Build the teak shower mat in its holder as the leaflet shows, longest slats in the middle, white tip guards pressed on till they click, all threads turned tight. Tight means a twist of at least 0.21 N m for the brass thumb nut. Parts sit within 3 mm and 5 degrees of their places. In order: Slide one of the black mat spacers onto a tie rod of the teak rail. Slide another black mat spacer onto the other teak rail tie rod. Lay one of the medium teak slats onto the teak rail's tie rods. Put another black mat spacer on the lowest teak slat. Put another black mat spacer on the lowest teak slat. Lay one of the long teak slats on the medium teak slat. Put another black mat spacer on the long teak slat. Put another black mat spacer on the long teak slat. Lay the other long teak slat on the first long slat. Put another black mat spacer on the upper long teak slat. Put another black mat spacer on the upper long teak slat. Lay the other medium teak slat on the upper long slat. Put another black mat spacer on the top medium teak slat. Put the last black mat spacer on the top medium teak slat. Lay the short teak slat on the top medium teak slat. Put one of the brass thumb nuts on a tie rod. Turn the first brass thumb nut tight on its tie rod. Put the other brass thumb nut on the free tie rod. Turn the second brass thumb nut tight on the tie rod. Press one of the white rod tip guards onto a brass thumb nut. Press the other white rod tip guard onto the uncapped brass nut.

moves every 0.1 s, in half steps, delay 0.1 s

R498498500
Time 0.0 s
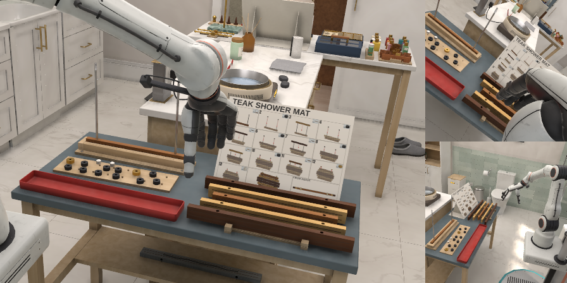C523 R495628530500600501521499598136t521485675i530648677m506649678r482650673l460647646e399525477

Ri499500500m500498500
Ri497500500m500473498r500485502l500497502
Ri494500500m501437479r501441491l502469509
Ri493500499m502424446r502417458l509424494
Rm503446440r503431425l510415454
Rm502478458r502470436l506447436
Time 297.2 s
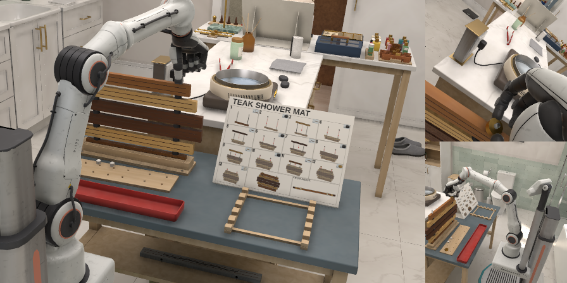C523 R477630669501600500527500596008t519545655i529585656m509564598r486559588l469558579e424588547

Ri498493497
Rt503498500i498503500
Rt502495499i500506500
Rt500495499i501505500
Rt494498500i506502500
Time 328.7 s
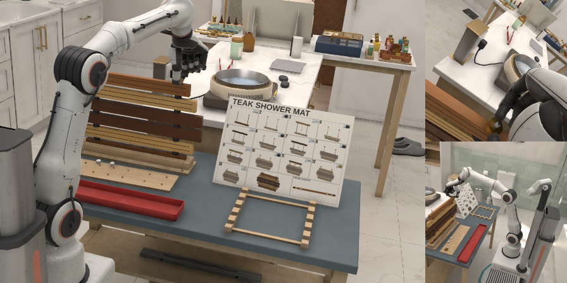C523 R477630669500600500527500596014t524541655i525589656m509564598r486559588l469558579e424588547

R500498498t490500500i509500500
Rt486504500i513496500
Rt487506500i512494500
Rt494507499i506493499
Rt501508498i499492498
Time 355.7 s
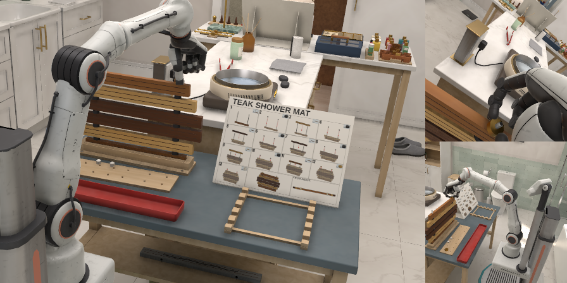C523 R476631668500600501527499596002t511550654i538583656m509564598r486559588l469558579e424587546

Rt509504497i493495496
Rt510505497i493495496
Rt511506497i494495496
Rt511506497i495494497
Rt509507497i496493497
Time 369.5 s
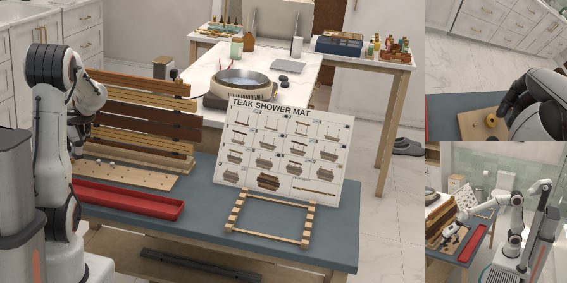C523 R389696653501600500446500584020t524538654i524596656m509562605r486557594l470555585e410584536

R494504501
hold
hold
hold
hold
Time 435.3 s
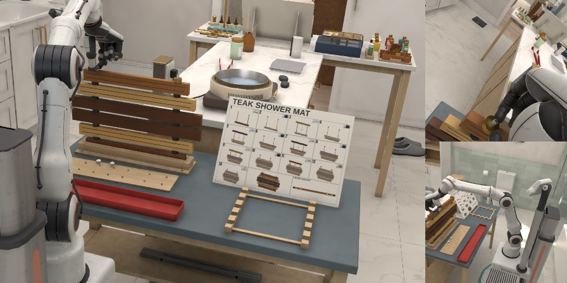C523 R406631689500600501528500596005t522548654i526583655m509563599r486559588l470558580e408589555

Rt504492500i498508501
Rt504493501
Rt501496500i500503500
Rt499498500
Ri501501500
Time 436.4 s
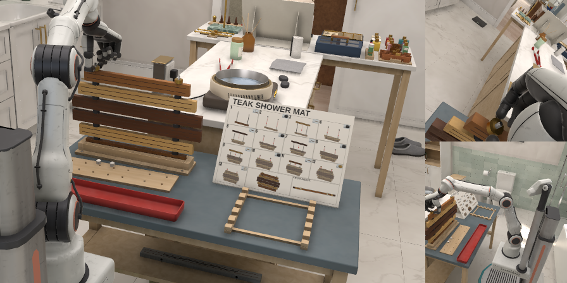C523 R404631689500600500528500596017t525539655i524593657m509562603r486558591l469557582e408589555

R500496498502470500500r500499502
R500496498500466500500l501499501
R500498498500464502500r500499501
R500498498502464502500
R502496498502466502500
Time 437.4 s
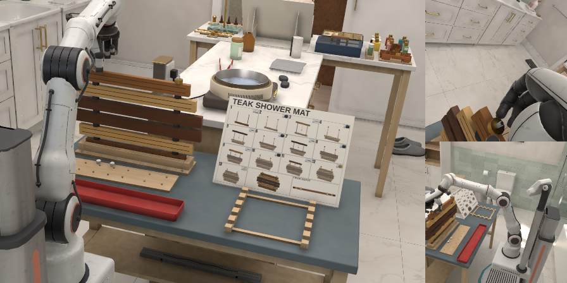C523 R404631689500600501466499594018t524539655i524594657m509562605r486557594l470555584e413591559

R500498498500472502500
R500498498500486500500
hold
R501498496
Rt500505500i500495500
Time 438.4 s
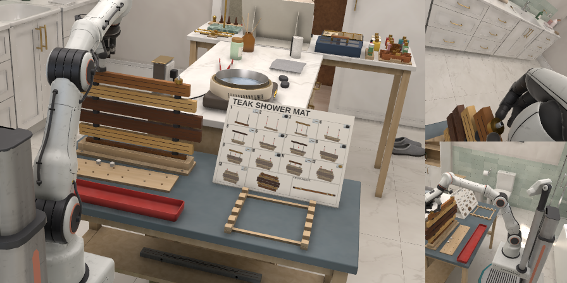C523 R404631689500600501452499588011t524544655i524591657m509562605r486557594l470555584e414593563

Rt502514493i503483492m500500495r500500496l501500496
Rt502515493m500500495r500500496l501501496
Rt502517493i503483492m500500496r500500496l501501496
Rt502518493i503482492m500500496r500500496
Rt503519492i504481491m500500496r500501496l500501497
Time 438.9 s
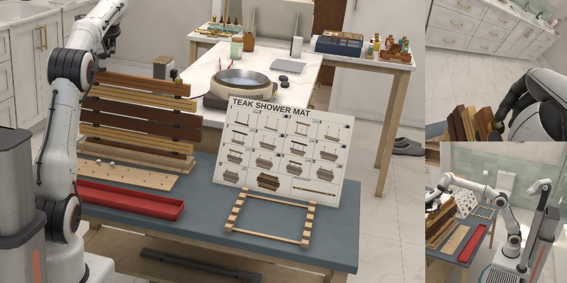C523 R404631689500600501452499588007t524546653i525587655m509562598r486557587l470557579e414593563

Rm500500496r500501496l500501497
Rm500500496r500501496l500501497
Rm500500496r499501496l500501497
hold
R499496496m500501497r499502498l500501498
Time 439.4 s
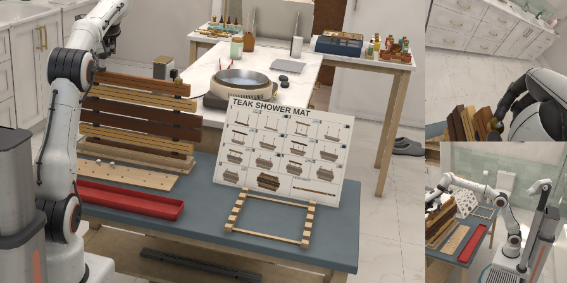C523 R404631689500600501452499588007t525546654i527586656m509562591r486559581l469559574e414593563

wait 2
Rm500501500r500502499
hold
R500496498500502500500
R501496496500510500500
R501496496500518500500
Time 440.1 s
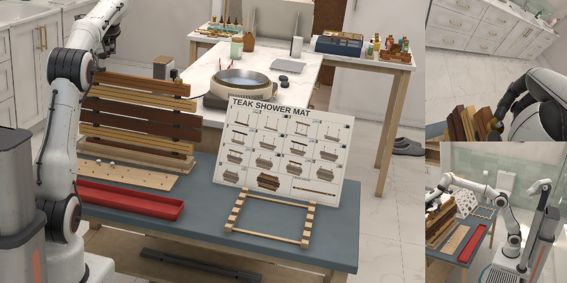C523 R404631689499600501453499588008t525546654i527586656m509564589r486561579l469559572e414593562

R501496496500524500500
R500496498500526500500
R501496496500526500500
R503496497500526498500
R503496497500526498500
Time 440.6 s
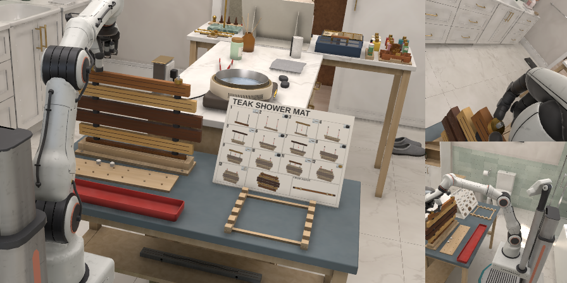C523 R404631689499600500474499596008t521546654i528586656m509564589r486561579l469559572e412590558

R503496497500526498500
R502496498500522498500t507519491
R503496497500514500500
R503496497500510500500
R503496497500510500500
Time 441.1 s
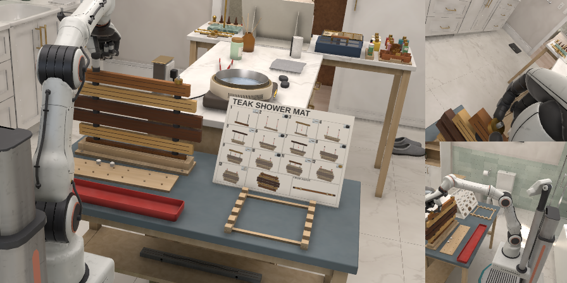C523 R404631689499600500491499600008t521546654i528586656m509564589r486561579l469559572e411589555

R503496497500510498500t508519491
R503496497500510498500
R503496497500510500500
R500496498500510500500
R501496496500510500500
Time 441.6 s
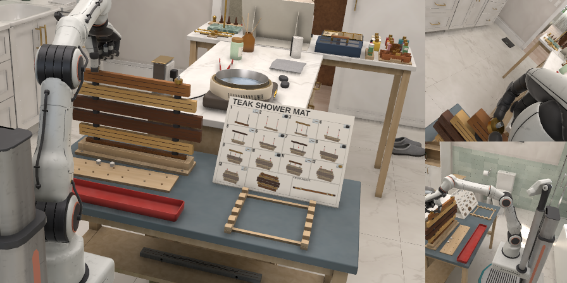C523 R404631689499600501499499600008t522546654i528586656m509564589r486561579l469559572e410589554

R501496496500510500500t508520491
R503496497502510500500
R502496498500510500500
R503496497500510500500
R503496497500510500500
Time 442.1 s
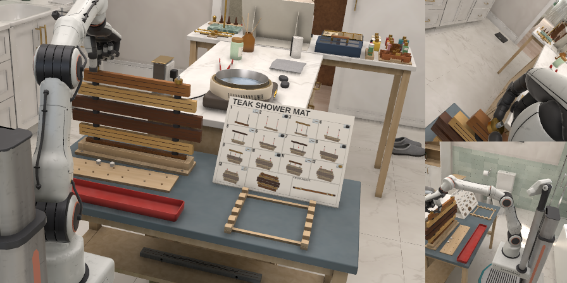C523 R404631689499600501507499600008t522546654i528586656m509564589r486561579l469559572e410589554

R501496496500512500500t509520491
R502498498500498500500
hold
hold
hold
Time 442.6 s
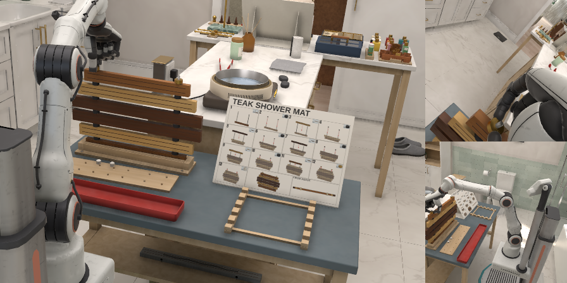C523 R404631689499600501507499600009t523545654i527587656m509564589r486561579l469559572e409589554

hold
Rt505511495i500489495
Rt501501500i500499500
Rt500499500i500501500
R501498496t500499500
Rt501498500i500501500
Rt501498500i500502500
Rt501495501i499505500m500499505r500499502l500499502
Rt500496500i498506500m500498510r500500505l501497507
Rt500498500i497504500m500497511r500498506l501498505
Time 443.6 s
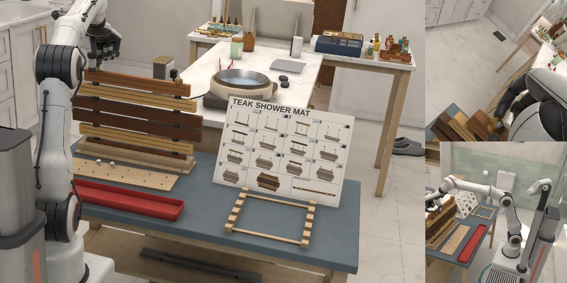C523 R404631689499600501508499600015t524541655i527591656m509564590r486561580l469559573e409589554

Ri498501500m500500508r500495506l502497505
Ri499499500m500500506r500496506l501498504
Rr500498505l501498504
hold
Rm500500501r500500503l500500502
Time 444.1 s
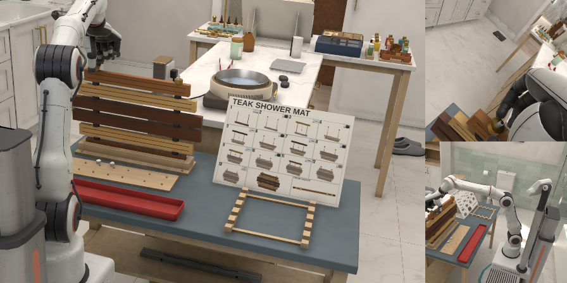C523 R404631689499600501508499600018t524539655i524594656m509561604r486556590l470554581e409589554

Rl500501502
R500490498t501504500i500496500r500501502l500501502
R500476498t501504499i501495499m500500499r500501500l501501500
R501460496t500501500i500499500m500500501r500501501l501500501
R501450494t500501499i500497499m500501500
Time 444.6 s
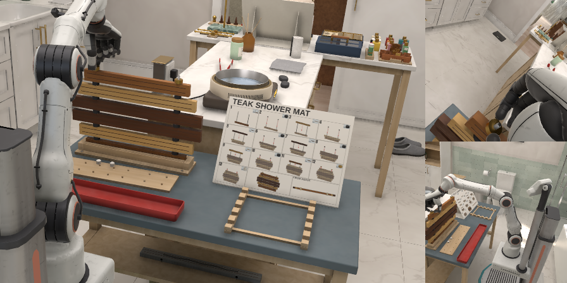C523 R404628689499600501508499600012t524542654i525590656m509561604r486557593l470555584e409589554

R499452484t501508497i501491496m500501497r500500497l500501498
R492464463t500501500i500499500m500500501r499500500l500501500
R485476437t500504499i500496499m500500499r500500499l500500499
R479484416t499496502i499505502m500500502r500500502l500499502
R479492407
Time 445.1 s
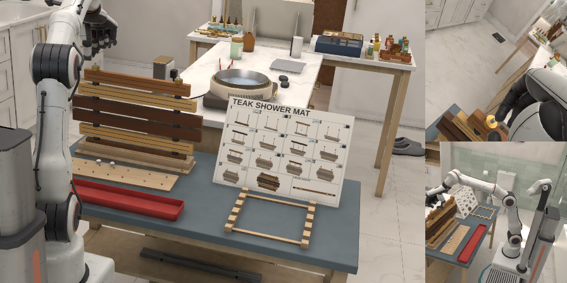C523 R401619679499600501508499600007t524546653i525586655m509562604r486557593l470556584e409587549

R482502414500504500500
R488524434498510500500i500501501
R499552459498520500500
R506578481496528499500
R510592492498534502500
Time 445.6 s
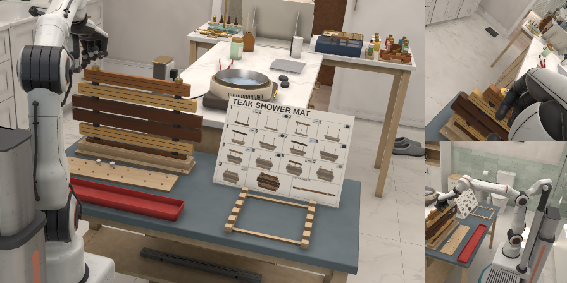C523 R398626662499600502519498598012t524543654i525590657m509562605r486557594l469555585e409583528

R511598494498536500500
R513600495498536500500
R511600496500536500500
R513600497500536498500
R511600494498536498500
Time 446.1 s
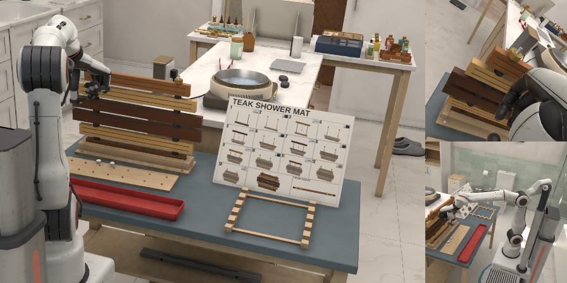C523 R401653661498600501551500586012t524543655i525590657m509562605r486557594l469555585e409583527

R511602496500536498500
R511602496500534500500
R509602496500526500500
R509602498500520498500
R505596497500512498500
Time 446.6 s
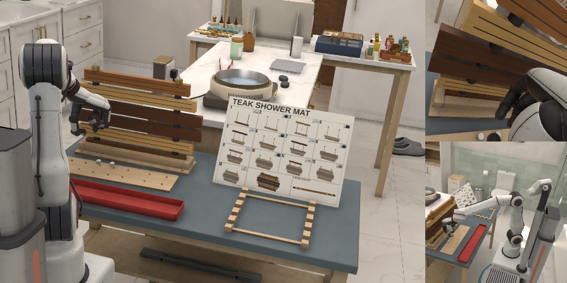C523 R404681660499600501574500567012t524543655i525590657m509562605r486557594l469555585e406584537

R502580498500506500500
R500556498500504500500
R503534497
R500512498
hold
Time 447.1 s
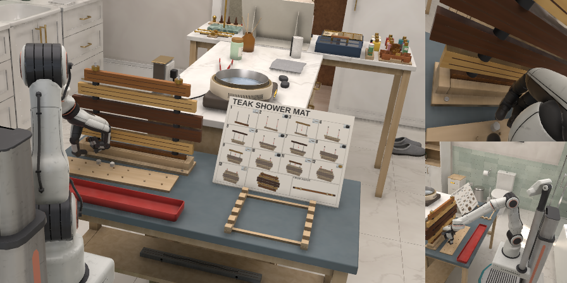C523 R404698660499600500577500563012t524543655i525590657m509562605r486557594l469555585e404586546

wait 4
R502498498
hold
hold
hold
R514508501
R526516502
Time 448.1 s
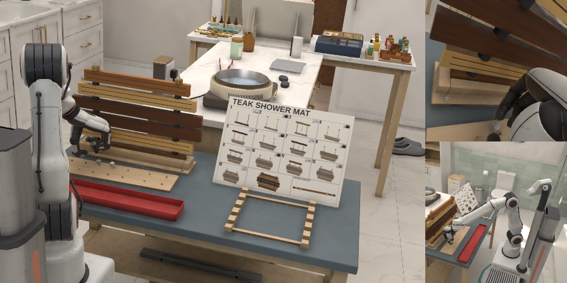C523 R404698660500600501577500564012t524543655i525590657m509562605r486557594l469555585e404586546

R531524501
R527526498500498500500
R519528498
R508522500
R502514498
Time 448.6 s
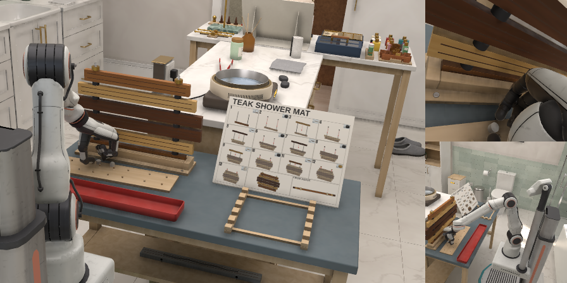C523 R411705661499600500577501564012t524543655i525590657m509562605r486557594l469555585e405587549

hold
hold
Rt501504500i500497500
Rt500506500i500495500
Rt500505500
Rt500503500i501495500
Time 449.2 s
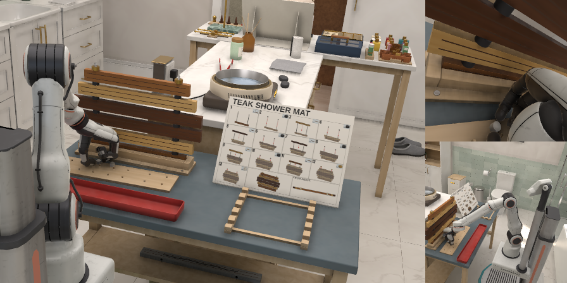C523 R411707661500600500577500564008t524546654i525588657m509562605r486557594l469555585e405587550

Rt500502500i500495500
Ri500495500
Rt500498500i500499500
Rt501502498i501496498m500500499r500500498l501501498
Rt501507497i501493496m500500495r500500496l501501496
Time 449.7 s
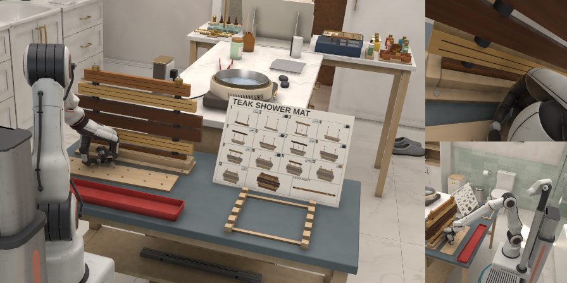C523 R411706661500600500577500564003t524548655i525583657m509562605r486557594l469555585e405587550

Rt501510496i501491495r500500496
Rm500500495r500500496l501501496
Rt501509496i502491496m500500496r500500496l501501496
Rm500500496r500500496
Rt501509497m500500496r500501496l500501497
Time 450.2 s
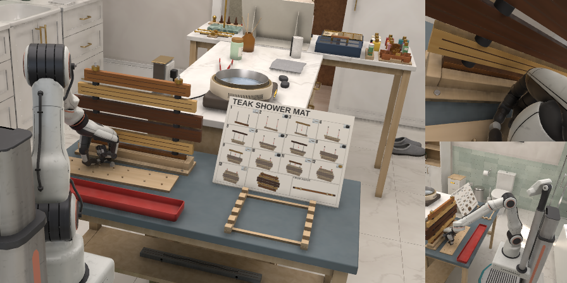C523 R411707661500600500577500564000t524550653i526582656m509562598r486557588l470557579e405587550

Rm500500496r500501496l500501497
R500496498m500500496r500501496l500501497
R500482498m500500496r499501496l500501497
R500466498
R500450500500498500500m500502498r499502498l500501498
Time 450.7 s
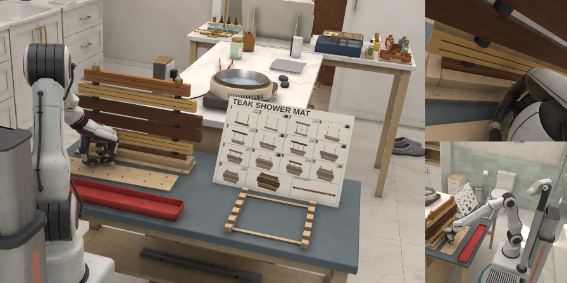C523 R411705661500600500577500564000t524550654i526582656m509562592r486558582l469558574e405587549

R500442500500496500500
R496424501500488502500
R491408502500482502500m500500499r500502499
R489396502500478500500
R489392502500476500500
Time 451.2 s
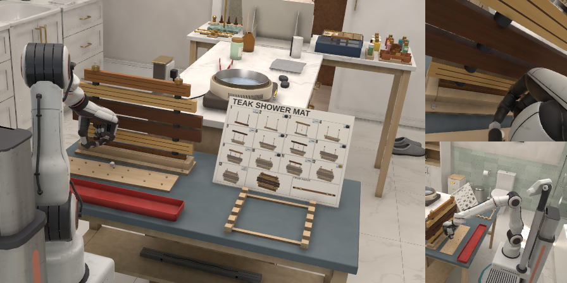C523 R409687661499600501571500570001t524550654i526582656m509564589r486560580l469559572e407584540

R489392502500476500500
R489392504500478500500
R489392504500478502500
R491392502500476502500
R491390502500476500500
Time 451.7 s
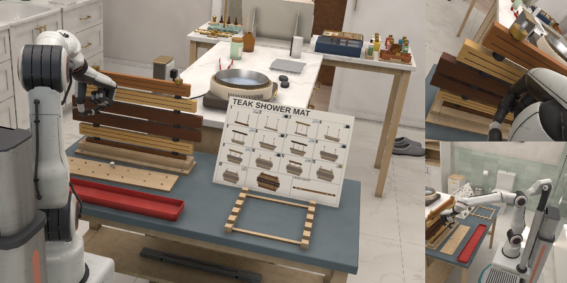C523 R406659662499600501554500584001t524550654i526582656m509564589r486561579l469559572e409583530

R489392504500478500500
R490394508500478502500
R495400515500478502500
R501422531500482500500
R506448546500486500500
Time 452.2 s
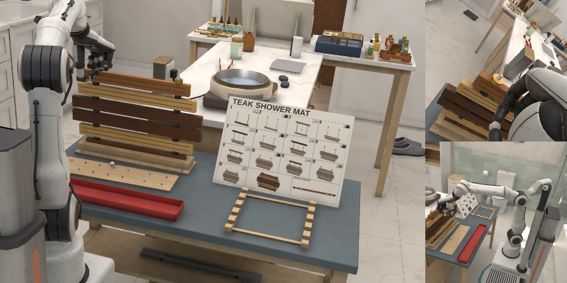C523 R403630664499600501535499594001t524550654i526582656m509564589r486561579l469559572e409583530

R510472555500492502500
R516486559500496502500
R516498559
R516504557
R516504549
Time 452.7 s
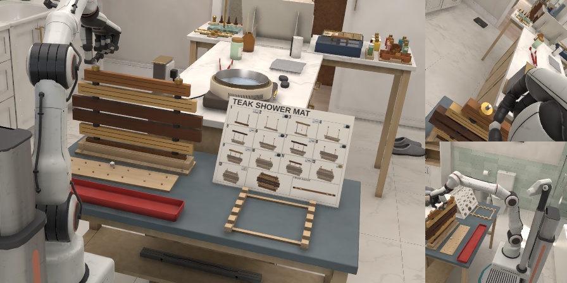C523 R406622679499600500527500596001t524550654i526582656m509564589r486561579l469559572e408586547

R512502537
R508500520
hold
hold
hold
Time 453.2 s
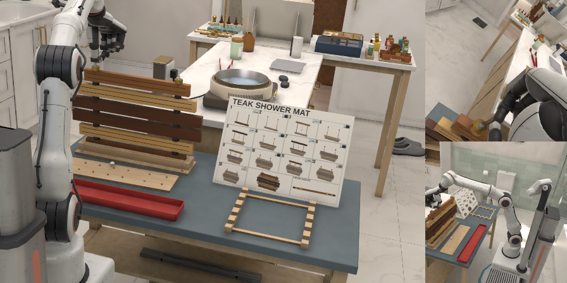C523 R408623688499600500527500596001t524550654i526582656m509564589r486561579l469559572e409589556

R500498498
R496498499
R492498500
R492500500
R492500500
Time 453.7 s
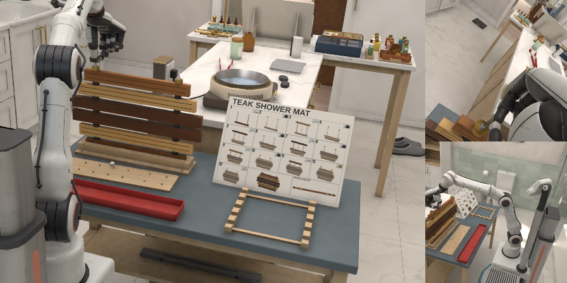C523 R407623688499600500527500596001t524550654i526582656m509564589r486561579l469559572e408589556

R492498500
R490498500
R492500500
R494504499
R498506498t502509496i501491496
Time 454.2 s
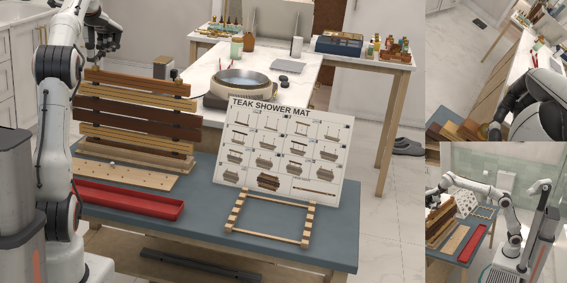C523 R405623689499600501527500596001t524550654i526582656m509564589r486561579l469559572e408590557

R500506498
R500506498
R501508496
R501508496
R503508497
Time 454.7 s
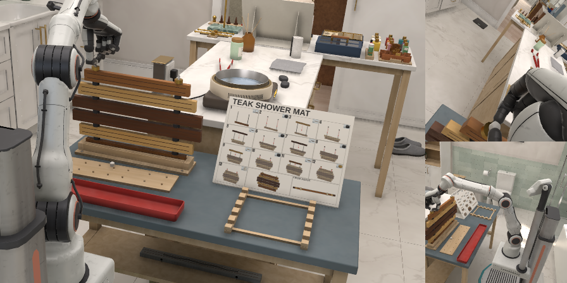C523 R404626689499600500527500596001t525550654i526582656m509564589r486561579l469559572e408590556

hold
R500498498
R500498498
hold
hold
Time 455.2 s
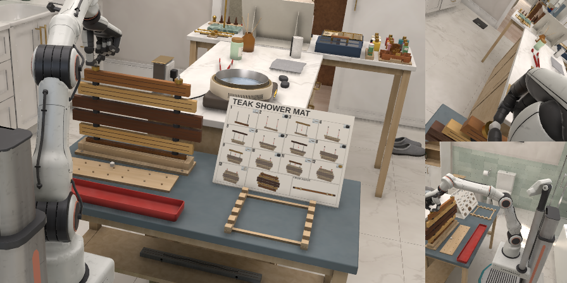C523 R404626689499600501527500596001t525551653i526582656m509564589r486561579l469559572e408589556

hold
hold
R500504498
R500510498t502510496i502490495
R500516498
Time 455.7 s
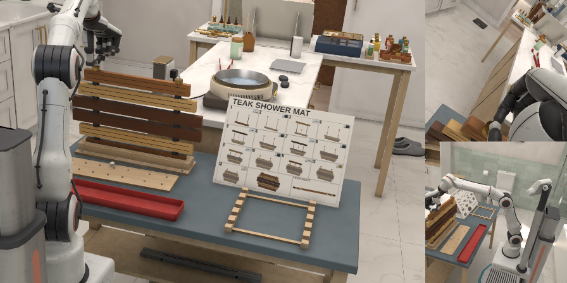C523 R404627689499600501527499596001t525551653i526582656m509564589r486561579l469559572e408589556

R500518498
R500518498t501510497
hold
R500508498
R500502498
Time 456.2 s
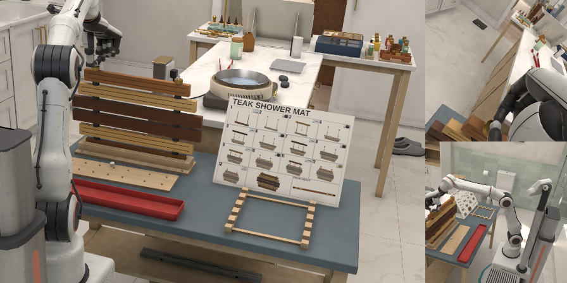C523 R404627689499600501527499596001t525551653i526581655m509564589r486561579l469559572e408589555

R500496498
R500492498
R500492498
hold
hold
hold
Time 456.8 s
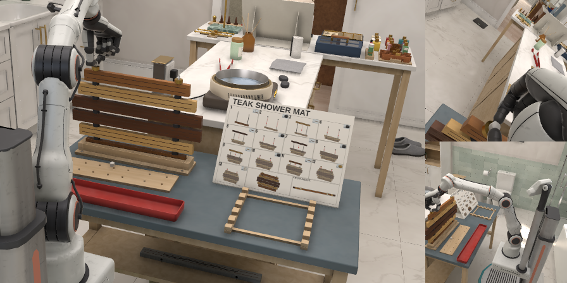C523 R404627689499600500527500596001t525550654i526582656m509564589r486561579l469559572e408590556

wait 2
Rt501506497i501494497
Rt500501500i500499500
Rt500499500i500501500
Rt500499500i500501500
Rt500498499i500502499
Rt500498499i500502499
Rt500492501i499508500m500499505r500498503l501498503
Rt500494500m500499508r500499505l500498505
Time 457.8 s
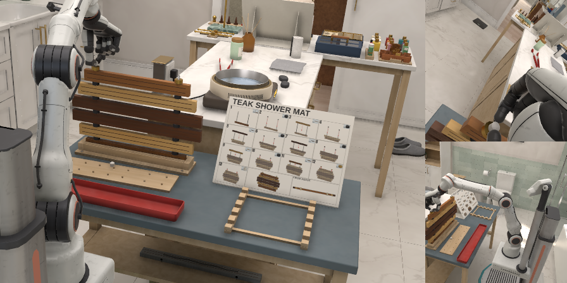C523 R404626689499600501527500596006t525547654i525585656m509564589r486561579l469559572e408589556

Rt500496500m500499508r500496506l501497508
Rm499500509r500498508
Rm499500508r500500505l500500504
Rm500500506r500501505l501500502
R500490498m500500503r500500503l501500502
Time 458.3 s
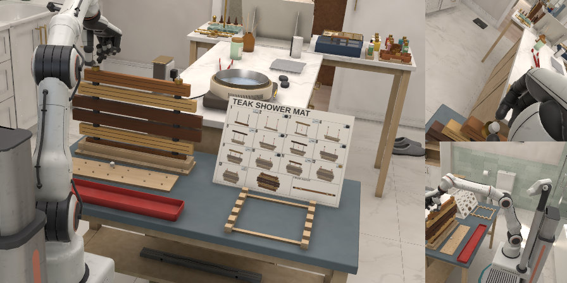C523 R404626689499600501527500596015t525541654i524592657m509562602r486558589l469556581e408589556

R501476496m500500502r500500503l501500502
R499466487r500499502l500500502
R496466472r500499502
R489472448l500499501
R482480424
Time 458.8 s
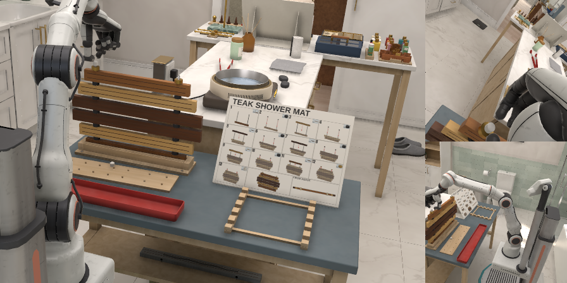C523 R404621686499600501527500596014t525541654i524592657m509562605r486557593l470556584e408589555

R479490409i500499499
R481500410500502500500t500504499i501496498m500500498r500500498l501500499
R488518422498506500500t500501500i500499500m500500501r499500500l501500500
R501544447498512500500t500504499i500496499m500500498r500500498l501501499
R513572470496518499500t501508497i501492497m500500495r500500496l501501496
